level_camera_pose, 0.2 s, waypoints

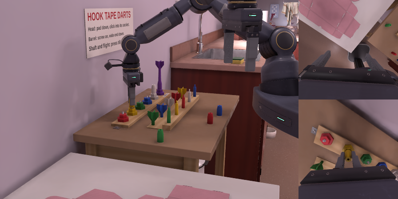R -71 361 1330, 1 100 0, -24 0 97, 21. L 208 127 814, 0 100 0, -18 0 98, 110. Camera 1266, 0 26 97, 100 0 0
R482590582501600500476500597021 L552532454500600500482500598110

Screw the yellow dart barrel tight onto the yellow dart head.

R482591582500600500529500596000
